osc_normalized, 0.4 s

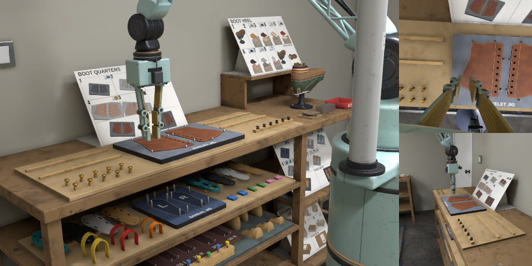R 745 142 86, 1 0 -100, -10 -100 0, 25. Camera -432 1061 477, 69 -67 -26, -70 -71 -2

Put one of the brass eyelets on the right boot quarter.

[-0.201, 0.507, 0.005, -0.001, 0.004, 0.071, 0.71]
